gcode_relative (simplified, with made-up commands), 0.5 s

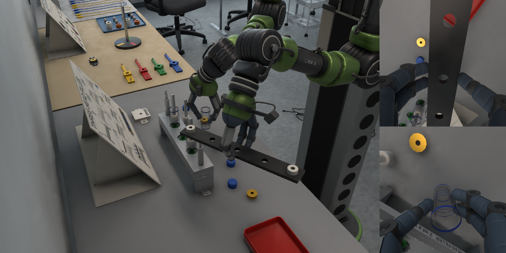R 415 -60 890, -2 2 -100, -71 70 3, 24, tips 0 -21 146, 12 20 147, -12 21 147. L 485 266 1022, 0 0 -100, 88 48 0, 35, tips 0 27 145, 12 -25 146, -12 -25 146. Base. Camera 812 802 1549, -30 -75 -59, -92 40 -5

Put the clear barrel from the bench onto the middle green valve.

T1 G91 G1 X73.5 Y47.4 Z53.2 A0.6 B0.6 C6.2 S9.5
T2 G91 G1 X0.2 Y0.3 Z-0.2 A0.0 B0.0 C0.0 S20.1
